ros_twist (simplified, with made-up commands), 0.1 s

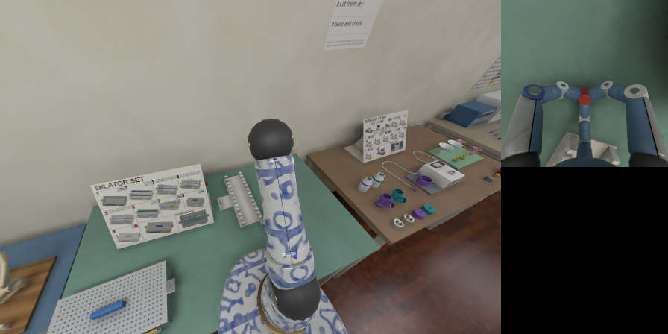R 302 -92 6, -21 0 -98, -1 100 1, 12, tips 0 -14 131, 12 7 130, -13 7 131. Base. Camera 17 123 769, 67 -25 -70, -34 -94 0

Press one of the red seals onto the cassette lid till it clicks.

twist: {linear: {x: 0.001, y: 0.000, z: 0.138}, angular: {x: 0.00, y: 0.00, z: 0.00}}
gripper: {position: 0.000}
thumb: {thumb_x: 0.000, thumb_y: 0.000, thumb_z: 0.000}
index: {index_x: 0.000, index_y: 0.000, index_z: 0.000}
middle: {middle_x: 0.000, middle_y: 0.000, middle_z: 0.000}
cmd_vel: {linear: {x: 0.000, y: 0.000}, angular: {z: 0.00}}
